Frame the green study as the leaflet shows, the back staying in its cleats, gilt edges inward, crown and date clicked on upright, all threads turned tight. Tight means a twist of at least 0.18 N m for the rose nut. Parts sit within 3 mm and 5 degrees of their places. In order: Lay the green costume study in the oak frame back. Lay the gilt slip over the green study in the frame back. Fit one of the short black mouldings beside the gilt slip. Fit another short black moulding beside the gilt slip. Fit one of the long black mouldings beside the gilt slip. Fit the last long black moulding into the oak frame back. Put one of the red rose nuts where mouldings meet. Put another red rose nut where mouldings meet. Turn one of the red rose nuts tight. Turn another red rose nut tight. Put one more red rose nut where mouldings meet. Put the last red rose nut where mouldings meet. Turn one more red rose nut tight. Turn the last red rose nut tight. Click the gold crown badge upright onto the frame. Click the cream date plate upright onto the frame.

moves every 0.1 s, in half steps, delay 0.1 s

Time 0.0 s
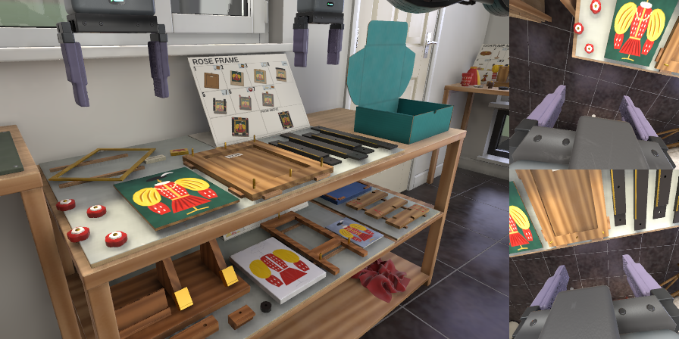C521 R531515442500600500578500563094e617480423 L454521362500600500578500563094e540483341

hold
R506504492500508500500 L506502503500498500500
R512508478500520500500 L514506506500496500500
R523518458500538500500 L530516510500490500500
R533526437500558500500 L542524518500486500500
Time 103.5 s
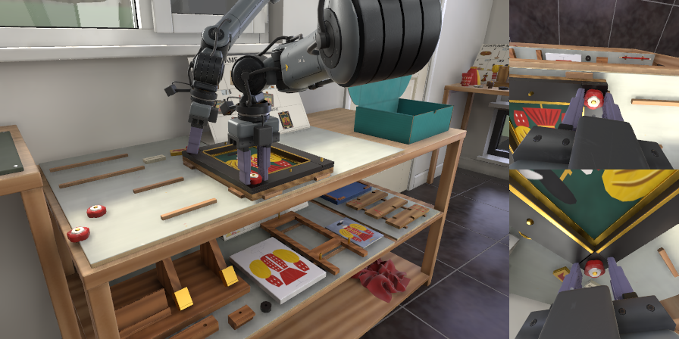C521 R453572468475597498510500400046e507462525 L496572414500600500415500448033e528500339

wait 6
R498500500500500496500
R498500500501500492500
R498500500500500486500
R502502502501500478500
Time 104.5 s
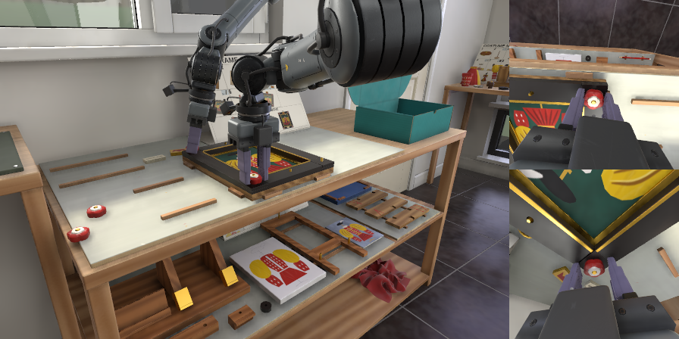C521 R452572468479598498510500400046e505463524 L496572414500600500415500448033e528500339

R498500502503500476500
R498500500503500476500
R500500500502500482500
R500500502501500488500
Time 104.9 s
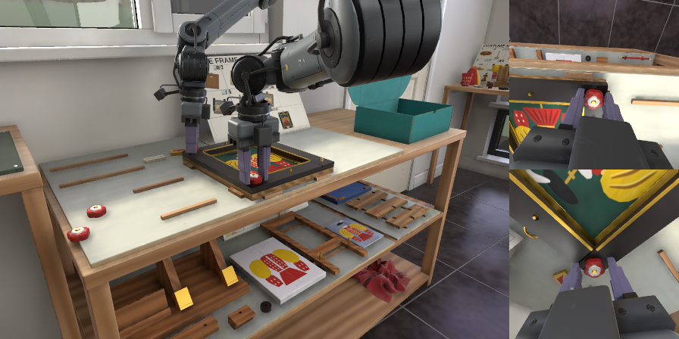C521 R452572468495600499509499400046e499467519 L496572414500600500415500448033e528500339

hold
hold
R502500500500500498500
R502500500500500498476
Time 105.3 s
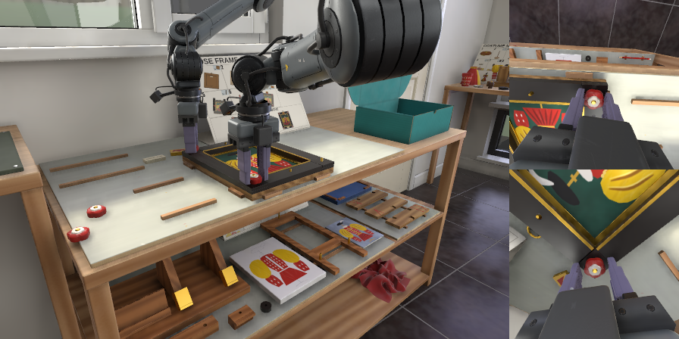C521 R452572468499600499509499400046e498468519 L496572414500600500415500448033e528500339

hold
hold
hold
hold
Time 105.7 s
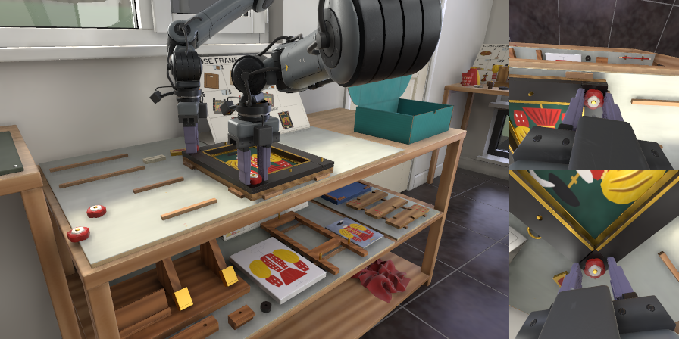C521 R452572468500600499509499400034e498468518 L496572414500600500415500448033e528500339

hold
hold
hold
R498500500500544500500 L500502500500544500500
R498500500500590500500 L500502500500590500500
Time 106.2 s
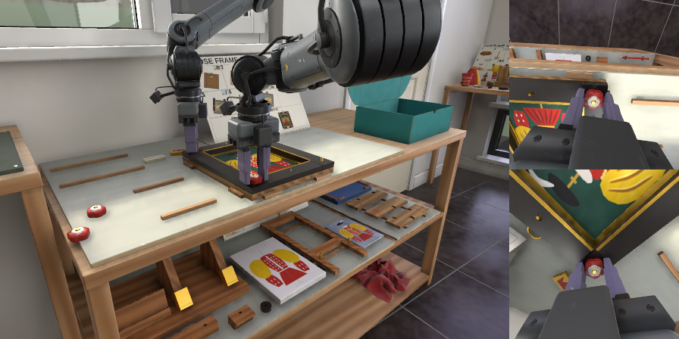C521 R452572468500600499496499400033e498469518 L496572414500600500409500460033e527500338

R498500500500606500500 L500502500500606500500
R498500500500606500500 L500502500500608500500
R498500500500606500500 L500502500500608500500
R498500500500606500500 L502502500500608500500
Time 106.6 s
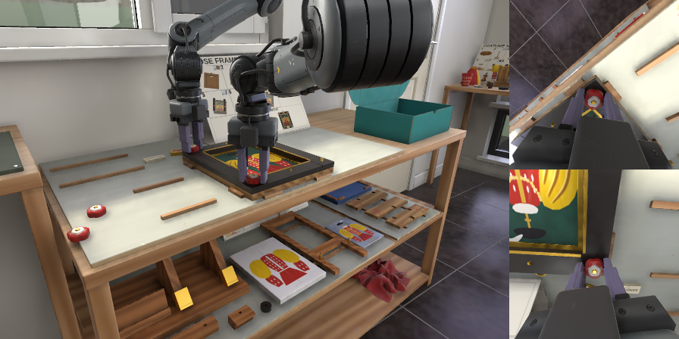C521 R452572468500600499425499434033e503472516 L496572414500600500408500538033e522501332

R498500500500606500500 L502502500500608500500
R498500500500608500500 L502502500500608500500
R498500500500608500500e529528477 L502502498500606500500
R498498500500606500500 L502502498500604500500
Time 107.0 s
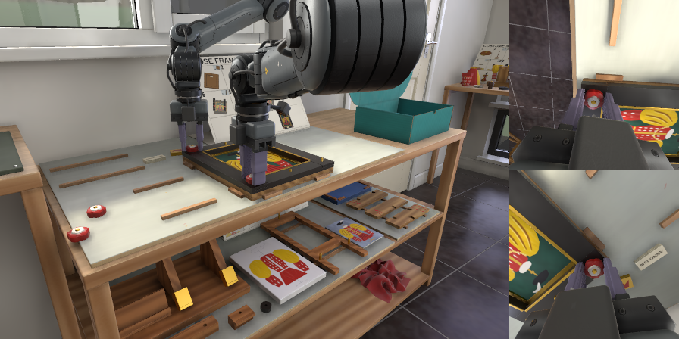C521 R452572468499600500400499509033e509477512 L496572414500600500465500594033e519501328

R498498500498606500500 L502502498500606502500
R498498502498606500500 L502502498500606502500
R498498502500606500500 L502502498498606500500
R498498502500606500500 L502502496498606500500
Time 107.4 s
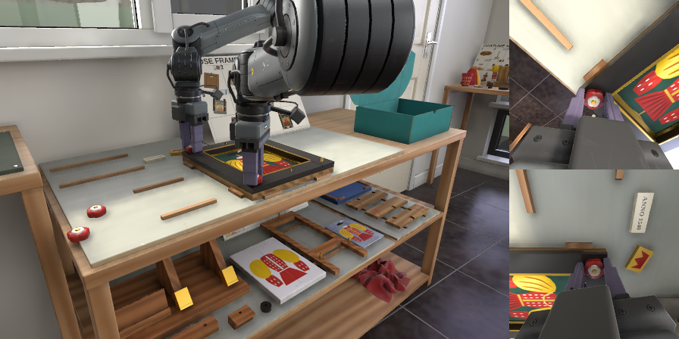C521 R453572468499600500438500578033e515483507 L496572414500600500544500590033e516501327

R498498502498606500500 L502502496498606500500
R496498502498606500500 L500502496498606500500
R496498502500606500500e530532447 L500502496498606500500e475498511
R496498502500606500500 L500502496498606500500
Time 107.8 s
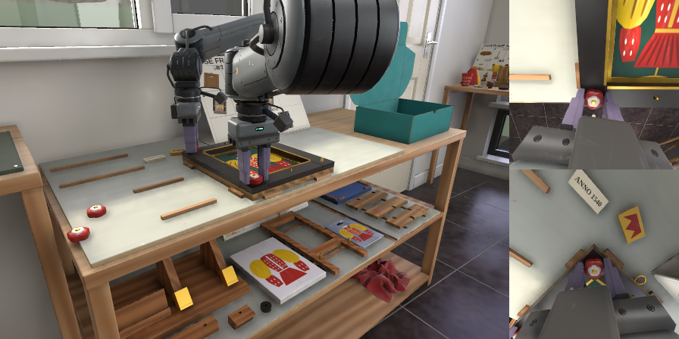C521 R453572468500600500514500599033e521489497 L496572414500600501595500530033e512501328

R496498502500608500500 L498502496498606502500
R496498502500606500500 L498502496498604502500
R496498502500606502500 L498500496498604502500
R496498502500606502500 L498500496498606502500
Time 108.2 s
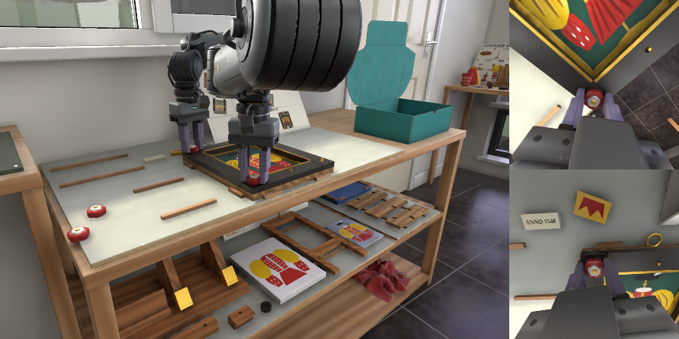C521 R453572468500600500582500558033e528495482 L496572414500600501587500452033e505500332

R496498502500606500500 L498500496500606502500
R496498502500606500500 L498500498500606502500
R494496501500606502500e527508423 L498500498500606502500
R494496501500606502500e531502423 L498500498500606500500
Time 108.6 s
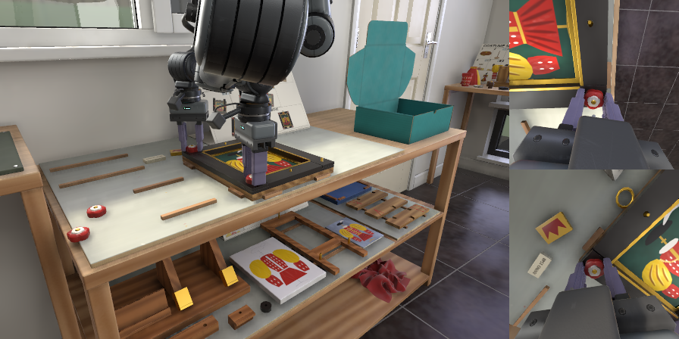C521 R453572468500600500598500480032e533499464 L496572414500600500525500403033e493498336

R494496501500606500500e529498429 L498500500500606500500
R494496501500604500500e525496443 L498500500500606502500
R494496501500604502500 L500500500500606502500
R494496501500606502500e507498461 L500500500500604500500
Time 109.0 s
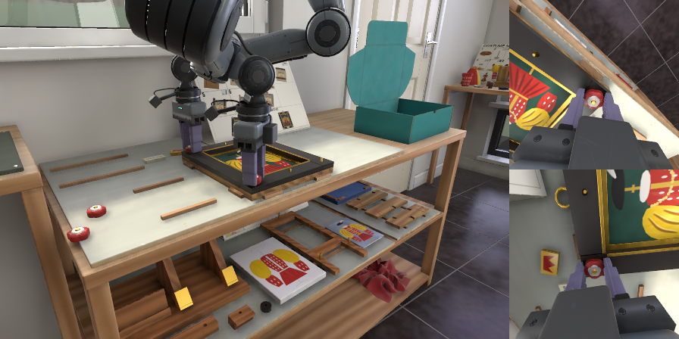C521 R453572468500600500553500415032e539498452 L496572414500600500446500416033e478492341

R494496501500606502500 L500500500498606500500
R494496501500610502500e484502464 L500500500498606500500
R494496501500606502500e466504462 L502500500500606500500
R496496502500596502513e458504463 L502500500500598500513
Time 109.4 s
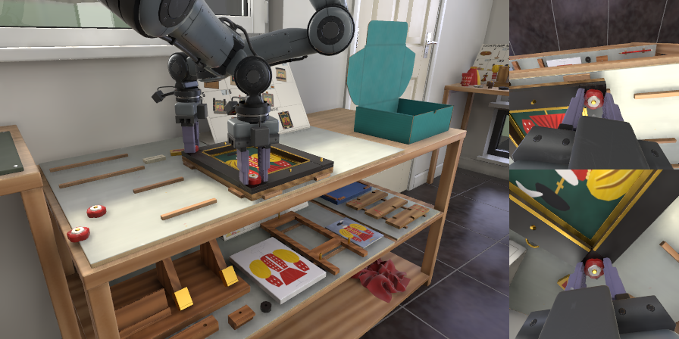C521 R453572468500600499474499403032e535498443 L496572413500600500402500481033e468484347

R496496500500560500500 L502500500500560500500
R496496500500520500500 L502500500500520500500
hold
hold
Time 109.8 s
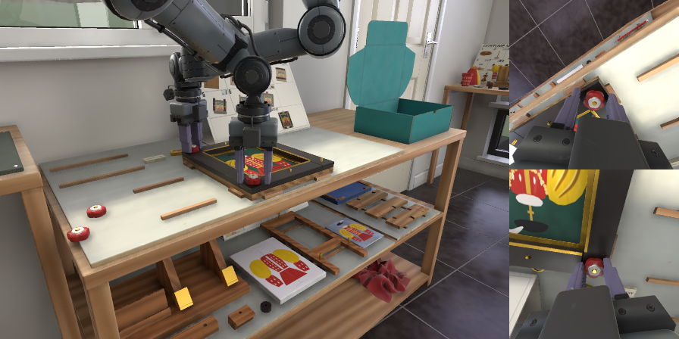C521 R452572468500600499449499414040e532499441 L496572413500600500400500509046e465482349

hold
hold
hold
hold
R500500500500454500500 L500500500500454500500
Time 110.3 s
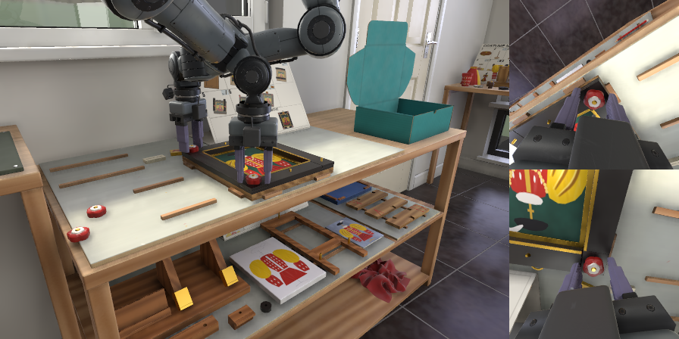C521 R452572468500600499449499414045e532499441 L496572413500600500400500508046e465482349

R500500500502410500500 L500500500500410500500
R502500500502396500500 L502500500500394500500
R500500500500394500500 L500500500500394500500
R500500500498394502500 L498500500500394500500
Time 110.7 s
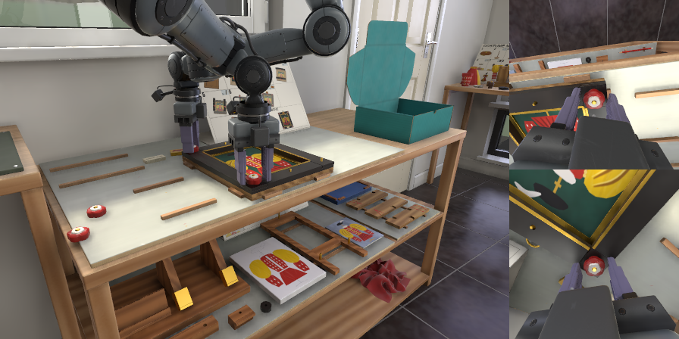C521 R452572468500600500511500401045e536498446 L496572414500600500416500446046e473488343

R500500500500394502500 L500500500500394500500e557534477
R500500498500394500500 L502500500500394502500
R502500500500396500500 L502502500500396502500
R500500500500396502500 L498500500500396500500
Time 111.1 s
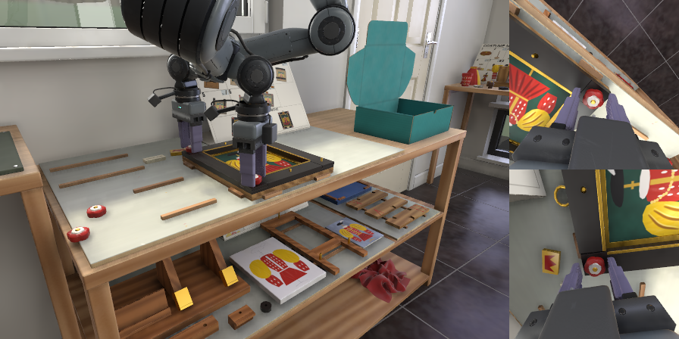C521 R452572468500600500580500440045e539498448 L496572414500600500481500402046e486495339

R498500500500394500500 L498500500500394500500
R500500502500396500500 L502500500500394500500
R500500502500396500500 L500500500500396502500
R500500498500396500500e493502521 L500500500500396502500
